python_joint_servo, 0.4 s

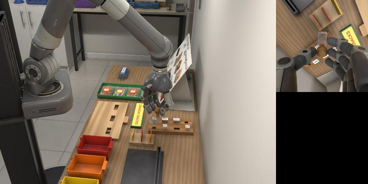R joints 32 21 11 112 -20 55 -152, 511 -188 917, 0 0 -100, -49 87 0, 26, tips 0 -25 175, 30 20 177, 0 24 178, -30 20 177. Torso joints 702. Camera 151 -1138 1603, 24 83 -51, 96 -27 0
arm.servo_j([0.559, 0.371, 0.191, 1.962, -0.343, 0.952, -2.648])
arm.gripper.move(0.026)
arm.move_thumb(0.000, -0.025, 0.175)
arm.move_index(0.030, 0.020, 0.177)
arm.move_middle(0.000, 0.024, 0.178)
arm.move_ring(-0.030, 0.020, 0.177)
torso.move(0.702)

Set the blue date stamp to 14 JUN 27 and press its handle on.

arm.servo_j([0.431, 0.314, 0.265, 2.056, -0.344, 0.918, -2.534])
arm.gripper.move(0.011)
arm.move_thumb(0.000, -0.023, 0.175)
arm.move_middle(0.000, 0.019, 0.177)
